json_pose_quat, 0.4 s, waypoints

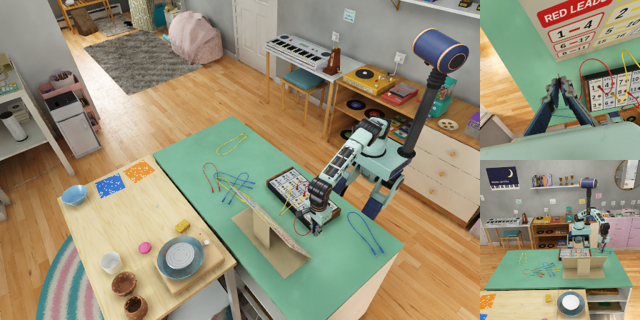R 647 180 203, -7 1 -100, -4 -100 0, 7. Base. Camera 1300 633 1342, -40 -61 -68, -80 59 -6
{"arm": {"position": [0.647, 0.180, 0.203], "rotation": [0.003, -0.999, 0.019, 0.033], "gripper": 0.007}, "base": [0.000, 0.000, 0.000]}

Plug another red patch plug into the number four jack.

{"arm": {"position": [0.595, 0.092, 0.198], "rotation": [0.036, -0.965, 0.180, 0.187], "gripper": 0.000}}
